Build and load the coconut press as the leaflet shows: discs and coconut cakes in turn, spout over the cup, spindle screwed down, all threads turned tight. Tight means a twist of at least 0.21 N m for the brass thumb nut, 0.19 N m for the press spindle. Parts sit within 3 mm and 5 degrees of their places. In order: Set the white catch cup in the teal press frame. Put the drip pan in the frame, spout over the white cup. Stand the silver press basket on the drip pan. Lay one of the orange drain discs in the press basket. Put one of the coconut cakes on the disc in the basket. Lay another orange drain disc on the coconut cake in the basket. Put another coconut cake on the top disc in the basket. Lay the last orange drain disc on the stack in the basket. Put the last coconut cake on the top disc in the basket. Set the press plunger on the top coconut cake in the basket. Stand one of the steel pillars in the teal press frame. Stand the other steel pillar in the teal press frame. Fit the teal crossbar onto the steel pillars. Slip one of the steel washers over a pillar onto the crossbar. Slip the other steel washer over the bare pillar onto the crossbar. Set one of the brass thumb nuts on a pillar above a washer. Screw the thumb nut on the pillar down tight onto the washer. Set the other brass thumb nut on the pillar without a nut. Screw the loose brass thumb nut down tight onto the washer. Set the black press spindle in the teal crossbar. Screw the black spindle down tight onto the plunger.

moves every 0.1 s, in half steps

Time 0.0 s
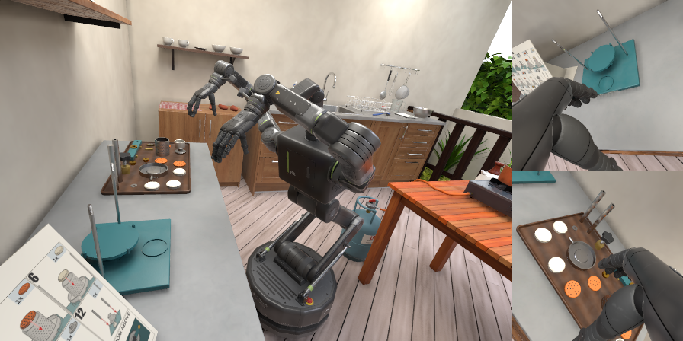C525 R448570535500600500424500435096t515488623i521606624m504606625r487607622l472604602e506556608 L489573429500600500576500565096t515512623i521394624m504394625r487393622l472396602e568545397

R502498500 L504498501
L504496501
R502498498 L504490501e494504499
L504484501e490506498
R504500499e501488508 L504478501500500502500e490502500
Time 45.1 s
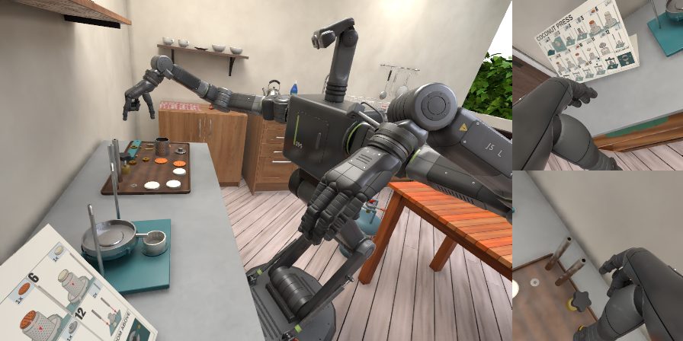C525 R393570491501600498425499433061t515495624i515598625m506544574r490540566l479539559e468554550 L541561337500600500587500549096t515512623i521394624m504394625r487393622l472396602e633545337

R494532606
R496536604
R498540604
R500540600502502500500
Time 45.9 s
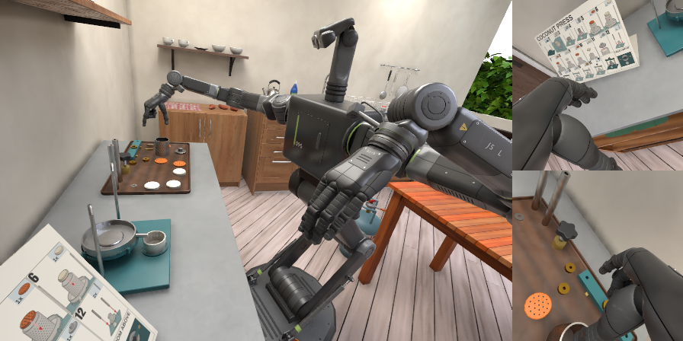C525 R392589537501600500424500435061t515495624i515598625m506544574r490540566l479539559e483553567 L541561337500600500587500549096t515512623i521394624m504394625r487393622l472396602e633545337

R507562580
R507562558
R505556536
R502540516
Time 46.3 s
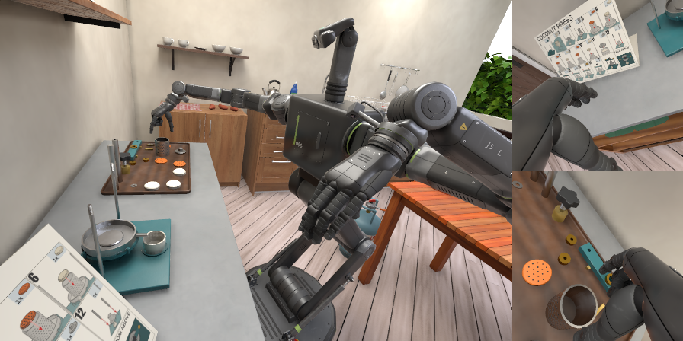C525 R393602551500600500424500435061t515495624i515598625m506544574r490540566l479539559e486553569 L541561338500600500587500549096t515512623i521394624m504394625r487393622l472396602e633545337

R500522502500502500500
R500508496
hold
R500498498
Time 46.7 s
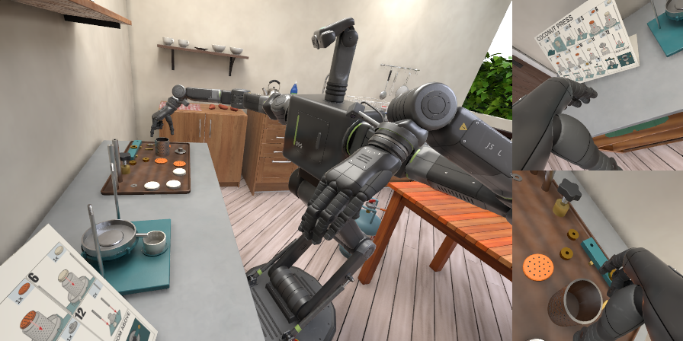C525 R394605551500600500424500435061t515495624i515598625m506544574r490540566l479539559e487553570 L541561337500600500587500549096t515512623i521394624m504394625r487393622l472396602e633545337

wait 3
R498498496
R498498494
R500498494
hold
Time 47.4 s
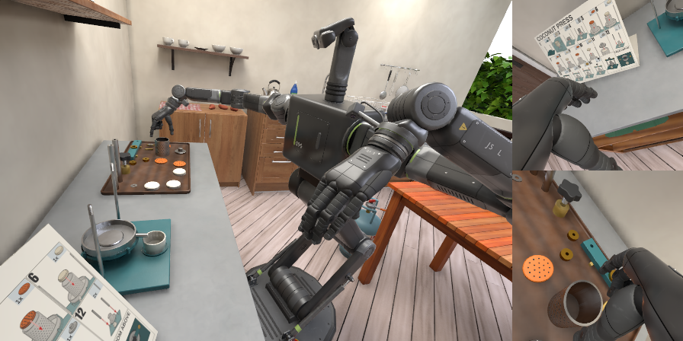C525 R393605551500600500424500435061t515495624i515598625m506544574r490540566l479539559e486553569 L541561337500600500587500549096t515512623i521394624m504394625r487393622l472396602e633545337

hold
R500512498
R500528498
R500538498
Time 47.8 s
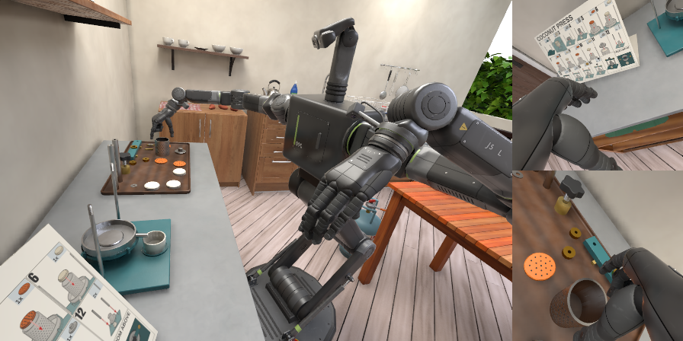C525 R393609551500600500424500435061t515495624i515598625m506544574r490540566l479539559e486554569 L541561337500600500587500549096t515512623i521394624m504394625r487393622l472396602e633545337

R498538500502500500500
R500528498
R500518498
R500506498
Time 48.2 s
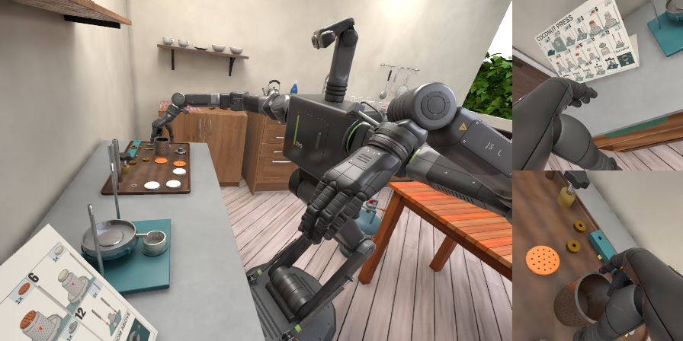C525 R393615551500600500424500435061t515495624i515598625m506544574r490540566l479539559e486556569 L541561337500600500587500549096t515512623i521394624m504394625r487393622l472396602e633545337

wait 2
Rt500502500i500497500
Rt500505500i500495500
Ri500495500
Rt500504500i500495500
Rt500504500i500495500
Rt500504500i500495500
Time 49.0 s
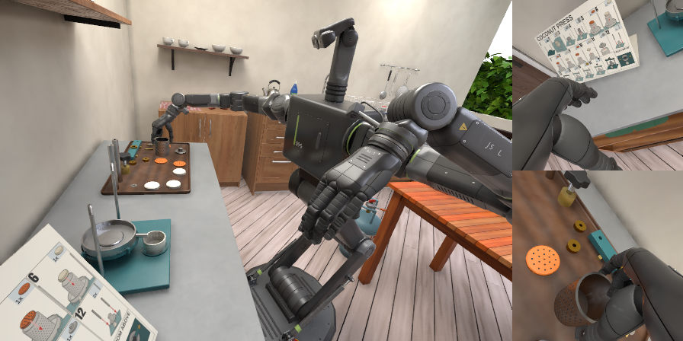C525 R393615551500600500424500435050t515502625i515590625m506544574r490540566l479539559e486556569 L541561337500600500587500549096t515512623i521394624m504394625r487393622l472396602e633545337

Rt500504500i500495500
Rt500504500i500495500
Rt500504500i500499500
Rt500504500
Rt500503500i500496500m500500499
Rt500507500i500490500m500500497r500500498l500500498
Rt501510500i501486500r500500497
